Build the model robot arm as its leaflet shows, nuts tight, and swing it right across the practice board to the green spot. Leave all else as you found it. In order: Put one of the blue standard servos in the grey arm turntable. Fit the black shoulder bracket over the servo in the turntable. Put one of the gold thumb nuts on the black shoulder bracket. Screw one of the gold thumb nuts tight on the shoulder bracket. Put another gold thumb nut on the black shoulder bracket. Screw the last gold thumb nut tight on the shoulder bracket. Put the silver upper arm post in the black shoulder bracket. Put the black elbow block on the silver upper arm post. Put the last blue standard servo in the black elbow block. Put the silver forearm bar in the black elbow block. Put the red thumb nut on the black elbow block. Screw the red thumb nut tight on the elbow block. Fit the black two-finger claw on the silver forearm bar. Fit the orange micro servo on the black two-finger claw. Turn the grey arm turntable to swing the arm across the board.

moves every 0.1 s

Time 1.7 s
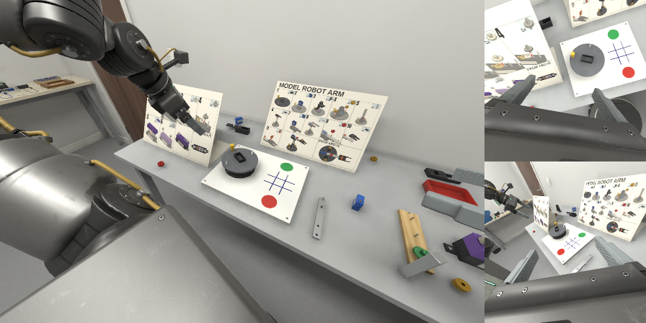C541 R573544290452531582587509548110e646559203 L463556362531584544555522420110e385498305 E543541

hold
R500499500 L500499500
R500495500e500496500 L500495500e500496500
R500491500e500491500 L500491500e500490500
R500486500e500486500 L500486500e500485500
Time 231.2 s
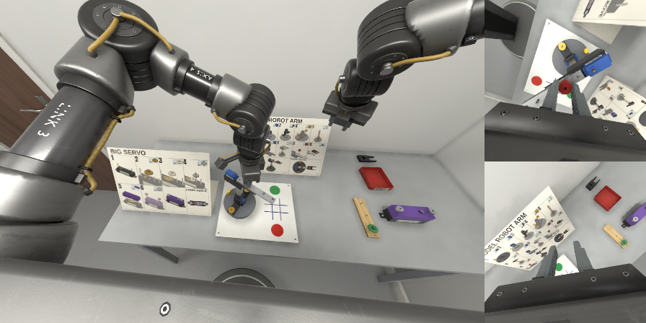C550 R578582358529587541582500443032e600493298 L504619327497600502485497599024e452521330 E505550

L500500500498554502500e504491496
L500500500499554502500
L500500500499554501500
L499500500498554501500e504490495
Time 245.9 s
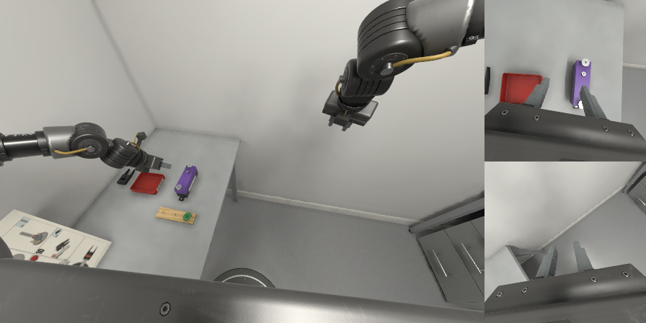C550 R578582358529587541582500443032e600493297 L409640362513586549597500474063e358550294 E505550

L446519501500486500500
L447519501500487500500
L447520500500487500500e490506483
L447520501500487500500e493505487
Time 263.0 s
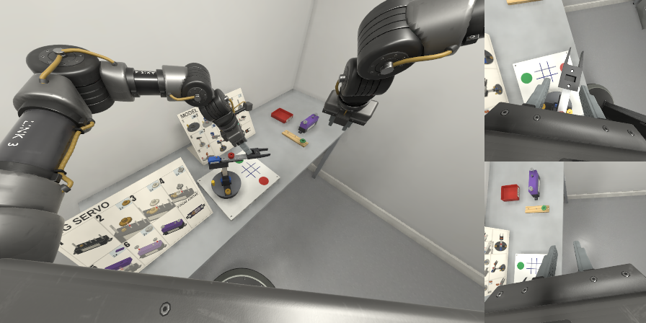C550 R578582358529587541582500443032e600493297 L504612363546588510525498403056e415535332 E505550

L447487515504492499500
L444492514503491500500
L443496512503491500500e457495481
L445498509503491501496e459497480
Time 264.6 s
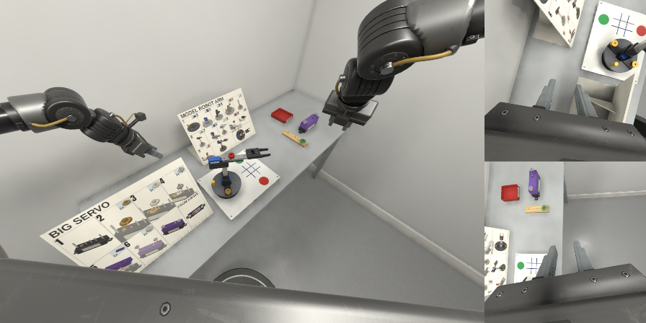C550 R578582358529587541582500443032e600493297 L414621362526590535572506431037e356543291 E505550

L458529473494490501500
L461531471494491500500
L464533470494492500500
L467535469493492499500
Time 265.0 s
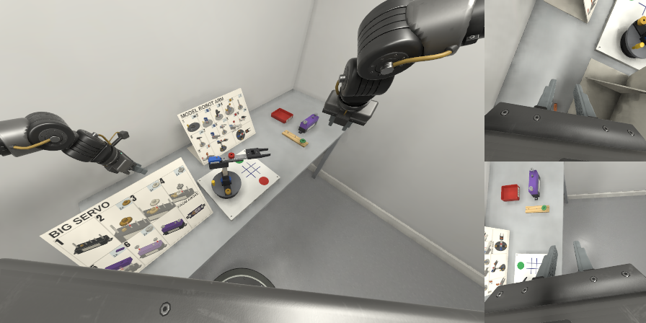C550 R578582358529587541582500443032e600493297 L394635349521593530582501442034e349549279 E505550

L471537468493492499500
L474539466493492498500
L477540467493493498500
L481541470493494498500
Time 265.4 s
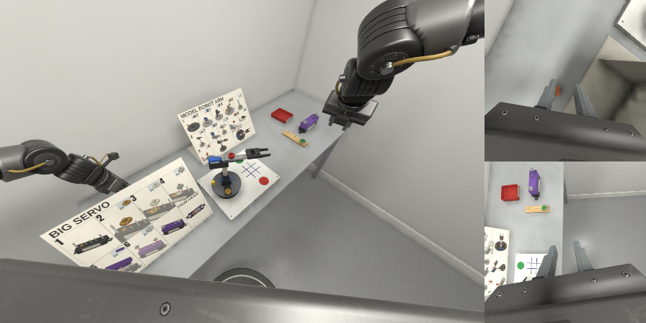C550 R578582358529587541582500443032e600493297 L383651335520595523587493452034e346554271 E505550

L488540477495495498500
L494535485497497499500
L498524493
L501514499
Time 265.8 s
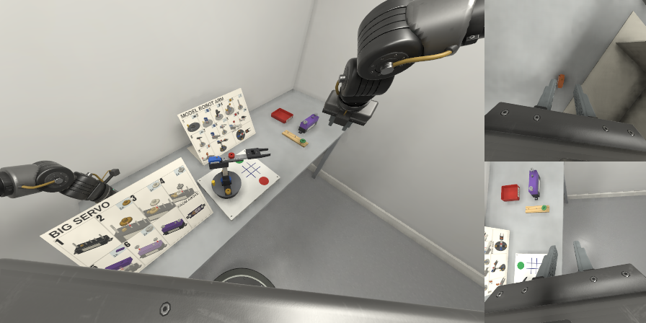C550 R578582358529587541582500443032e600493297 L380666328521596518589489457034e347558272 E505550

L502507501500500500500
L501504500
hold
hold
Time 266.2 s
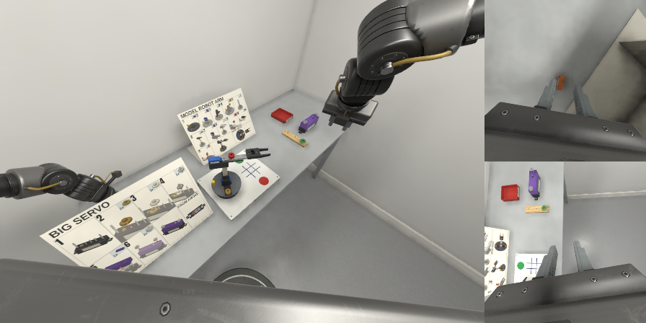C550 R578582358529587541582500443032e600493297 L380668328521596518589489457034e348559274 E505550

hold
L498502500500499499500
L497504500
L496505499500499500500
L497505499500499500500
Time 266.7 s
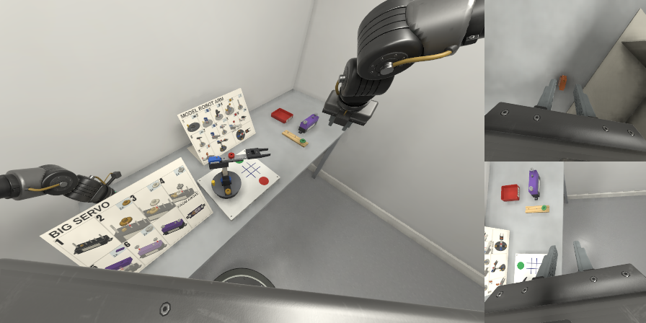C550 R578582358529587541582500443032e600493297 L379669328522596518590488458034e348559274 E505550

L498507500
L500508501
L501509501
L502509501
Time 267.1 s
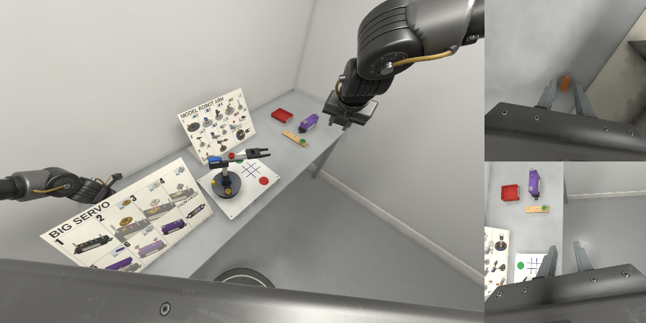C550 R578582358529587541582500443032e600493297 L379673328522596518590488458034e348561275 E505550

L501509500
L501508500
hold
L500501500
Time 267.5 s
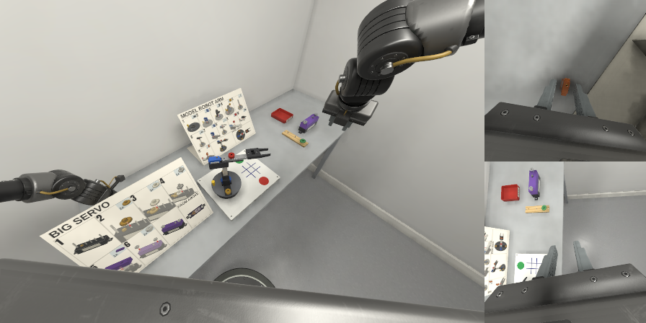C550 R578582358529587541582500443032e600493297 L379676329522596518590488458034e349562277 E505550

hold
L500500500500499500466
hold
hold
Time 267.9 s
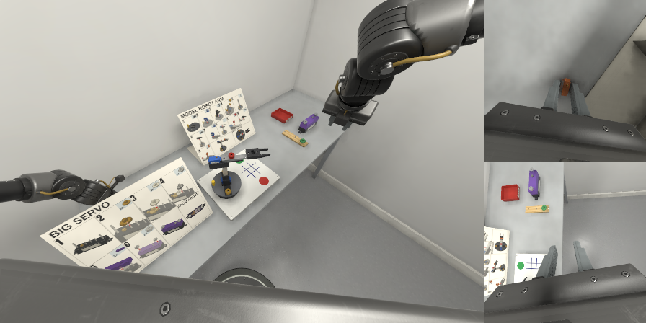C550 R578582358529587541582500443032e600493297 L379676329521596519590488459014e349562277 E505550

hold
hold
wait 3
R516506496500503500500 L500485500
R532512493500507500500 L501470503
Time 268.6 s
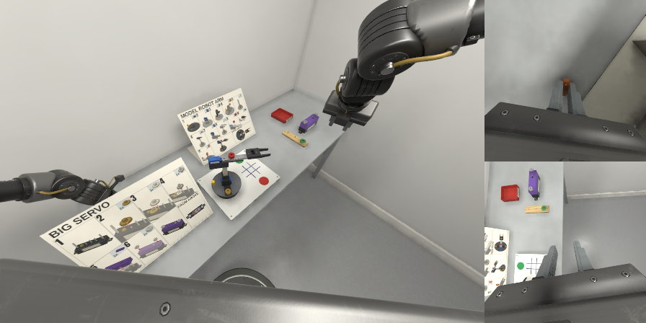C550 R578582358529586541582500443032e602493297 L379676328521596518590488459010e349561276 E505550

R544516490500510500500 L507459514502499501500
R548516489500511500500 L514456525503497502500
R548517488500512500500e526511491 L519456532504496503500
R544517489500511500500e524510491 L522459534504495503500
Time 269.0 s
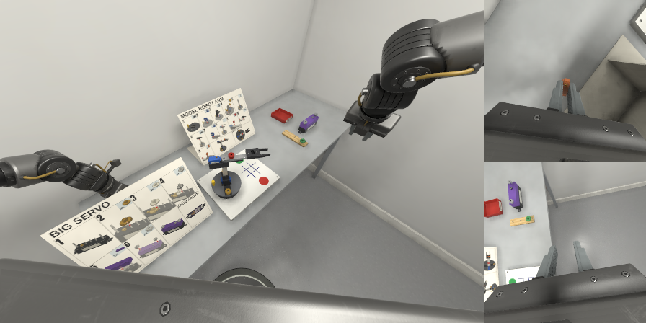C550 R596589354535587536573500431032e613499295 L382659336519596523592491461010e348556275 E505550

R535514492500508500500 L525462533504495502500
R527511493500505500500e520514494 L529461532505494502500e511485524
R514506496e513510496 L533462529505494502500
R506502498 L537463527505494501500
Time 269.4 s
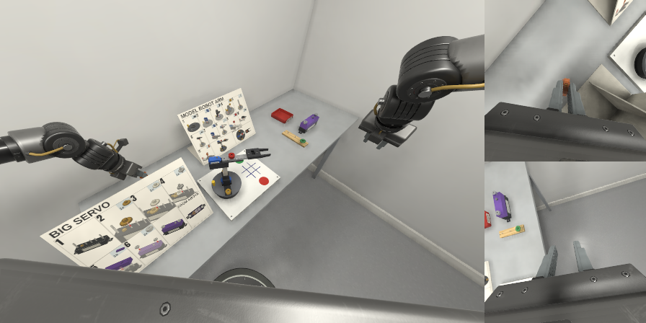C550 R610594351538587533565500424032e621503292 L395640351513594531595497470010e352550284 E505550

L540466524504494501500
L542467522504493500500
L545469519504493499500
L547471516503494499500
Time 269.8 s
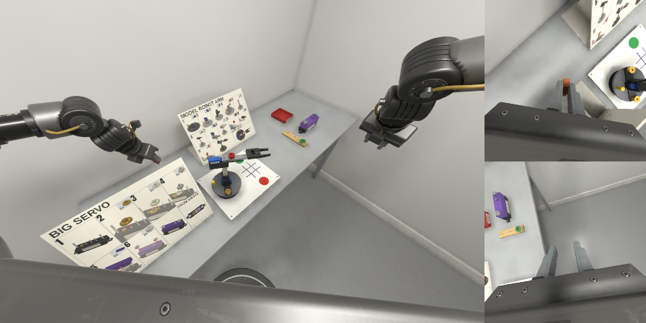C550 R611594351538587533565500424032e622504291 L413626360510592538598498479010e361545297 E505550

L550473513503494499500e534480536
L551475511502493499500
R500500500 L552477508501493498500
L553478505500493498500
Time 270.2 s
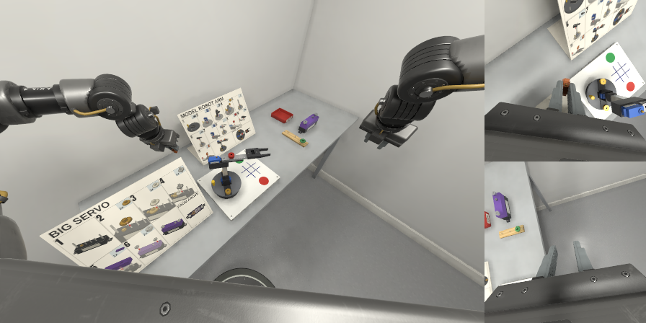C550 R611594351538587533565500424032e621503292 L431616365508591542599498487010e375536312 E505550

L554481503499493498500
L555483501499494498500e552478527
L555485499498494499500e556470522
L555486498497493499500e560473519
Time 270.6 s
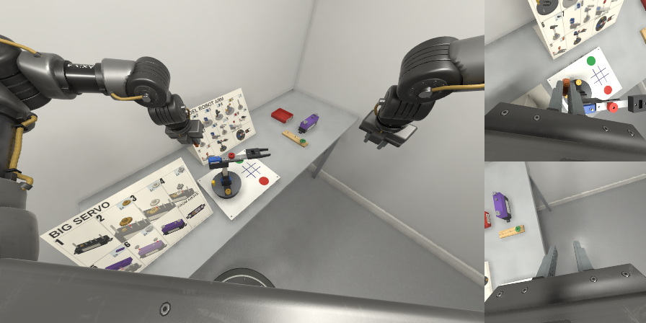C550 R611594351538587533565500424032e621504292 L454609366506591541600495497010e398527324 E505550

L556488496497493499500e561476514
L557489495496494500500e564478510
L556491494495494501500e565481506
L555493494495493501500e566481500
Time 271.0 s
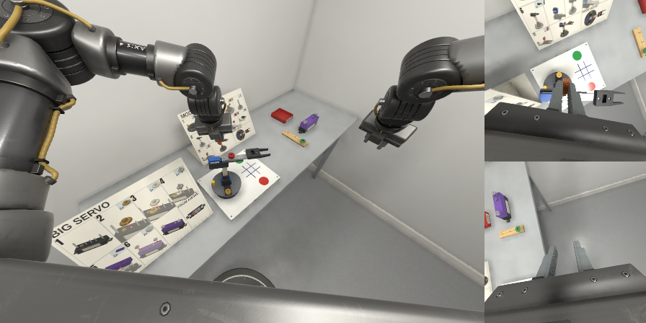C550 R611594351538587533565500424032e621504292 L481603365502593536600495508010e424518329 E505550

L556496494495493502500e568487497
L555499494494494503500e568493493
L550506495493494503500e566500491
L542512497494495503500e560507491
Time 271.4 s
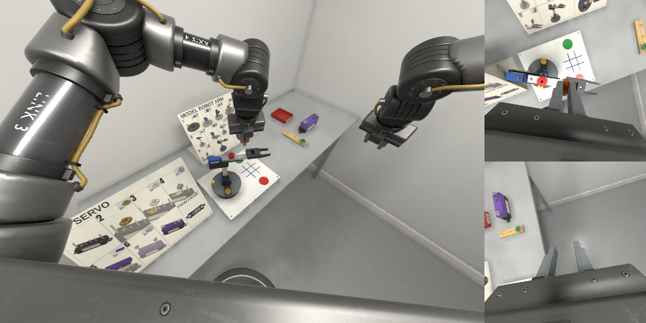C550 R611594351538587533565500424032e621504292 L501603363496596528599499517010e453514327 E505550

L524516499497497502500e535514497
L509518500
L499513500
L497506500
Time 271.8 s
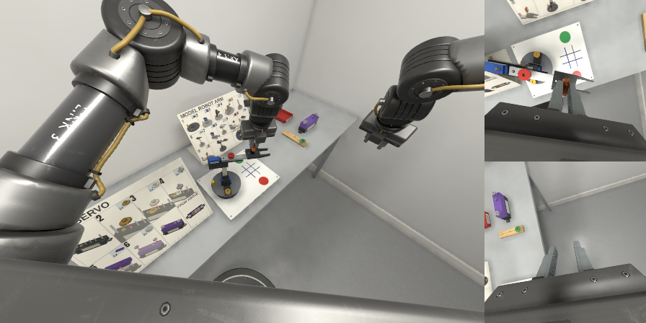C550 R610594351538587533565500424032e621504291 L510610362492597524598503521010e462519326 E505550

L498503499
L500503499
L501502500
hold
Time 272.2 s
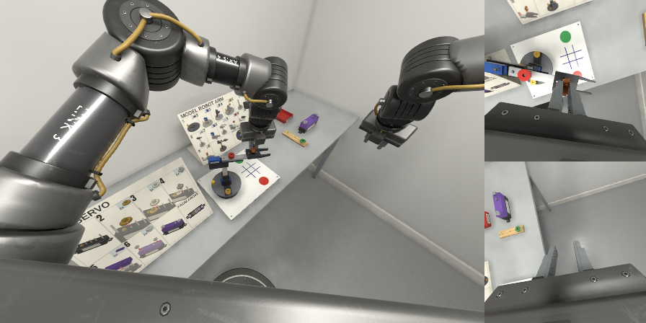C550 R611594351538587533565500424032e621504292 L510611362493597524598502521010e462520327 E505550

hold
hold
hold
hold
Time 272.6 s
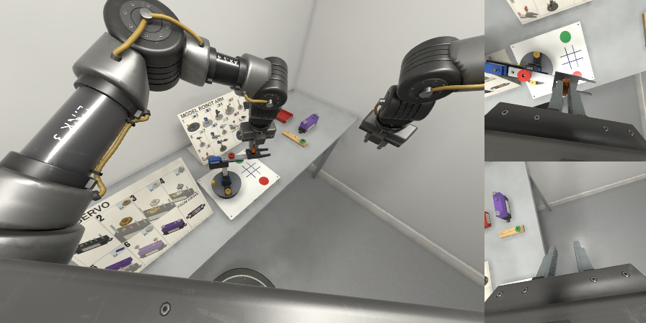C550 R611594351538587533565500424032e621504292 L510611362493597524598502521010e463520327 E505550

hold
hold
L499499500
hold
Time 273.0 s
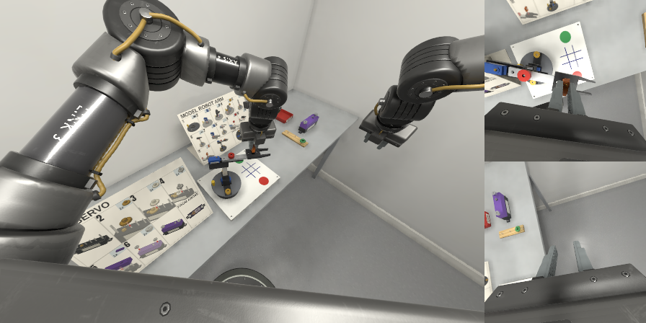C550 R611594351538587533565500424032e621504292 L510611362493597524598502521010e462520327 E505550

hold
hold
L500502500499499500500
L500503500
L500504500
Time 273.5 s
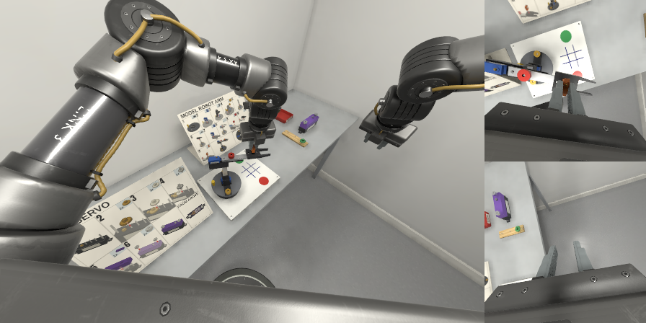C550 R611594351538587533565500424032e621504292 L510612362492597523598502522010e462520327 E505550

L500503500
L500503499
L500503499
L500504500
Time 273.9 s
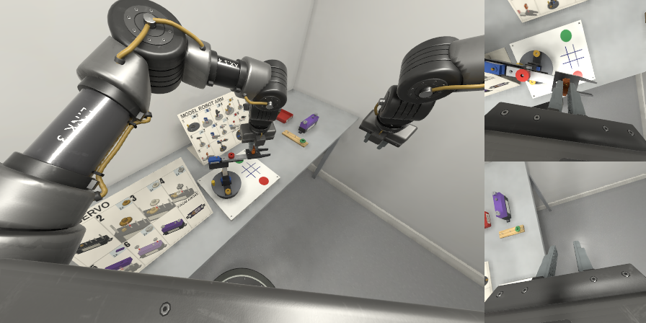C550 R611594351538587533565500424032e621504292 L510613362492597523598503522010e463521327 E505550

L499504500
L499504500
L499505500
L500505500
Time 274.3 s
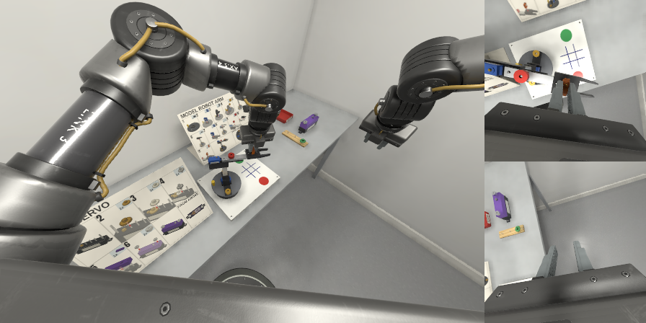C550 R611594351538587533565500424032e621504292 L510615362492597523598503522010e462523328 E505550

L500504499
hold
hold
hold
L500499500500500501513
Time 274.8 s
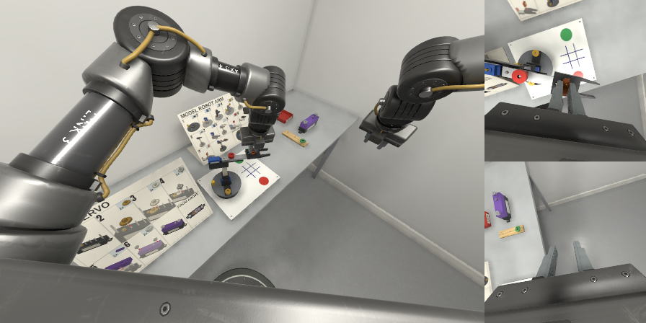C550 R611594351538587533565500424032e621504292 L510616362492597523598503522010e463524328 E505550

hold
L500500500500500500500
hold
hold
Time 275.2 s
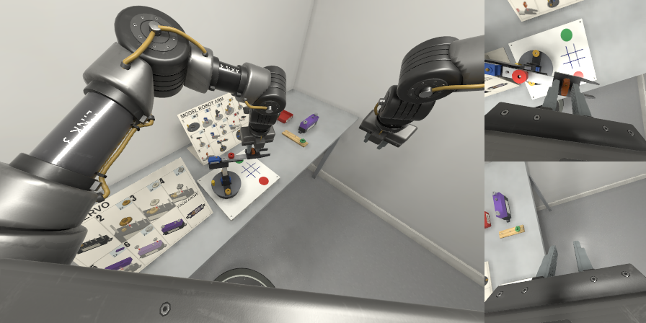C550 R611594351538587533565500424032e621504292 L510616362492597523598503522023e463524328 E505550

hold
R482506499500496499500 L495488502501500500500
R463512499501492499500 L488477505502499499500
R450517500502488498500 L472476512506497498500
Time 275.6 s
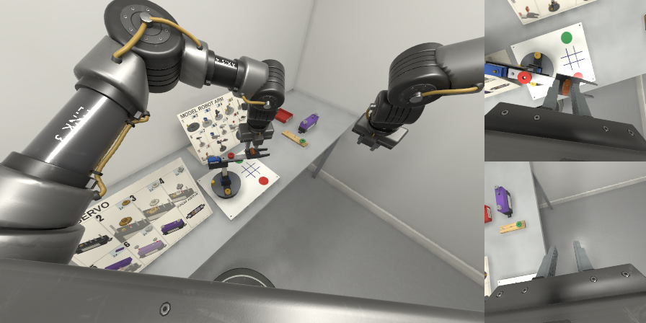C550 R603597351537586535569500428032e617504295 L507611363492597524597502522023e459520328 E505550

R445519501503486497500e467504527 L456482519509495498500
R444521502504485497500e461507529 L448486523511495499500
R445524502505484498500e459512529 L446487524511494500500
R448526502505484498500 L448488522509494501500
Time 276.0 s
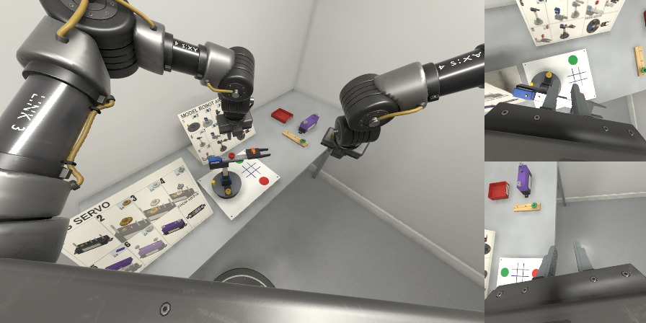C550 R581606351531582547583500444032e602507307 L488605372491592538596497529023e443515328 E505550

R449526502504484498500 L449488521508494502500e465490497
R448526501505484498500 L448488520507493503500e468490495
R448526501505484498500 L447488519505493503500e470492494
R446527500505485498500 L446486518503494503500
